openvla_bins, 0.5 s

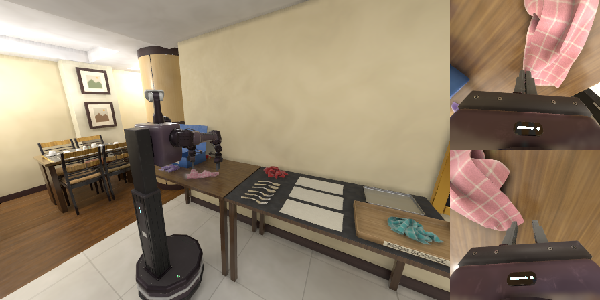R -67 184 1682, -1 96 28, 30 -26 92, 32. L -309 169 1644, 2 96 26, 20 25 -95, 1. Base. Camera 656, -3 -96 -26

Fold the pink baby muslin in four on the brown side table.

125 131 120 127 95 119 74 128 128 128 128 128 128 0 128 128 128
